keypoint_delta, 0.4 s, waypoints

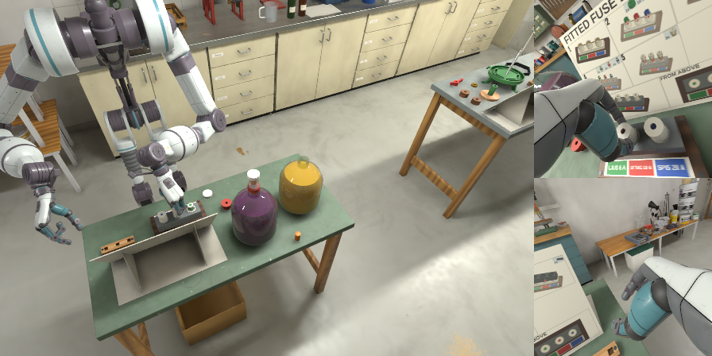R -698 1020 656, 63 75 -20, -30 0 -95, 24, tips 21 27 153, 22 89 155, 8 54 93. L -363 1089 823, 2 100 1, -72 1 69, 15, tips 22 -30 153, 24 -78 155, 9 -54 89. Base. Camera 1185, 1 74 68, 100 -1 0

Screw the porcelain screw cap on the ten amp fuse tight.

R500501500501500504499500496t500499500i500500500m500500500 L500500500523500494471501503t502476494i504523492m500500493 B500500500
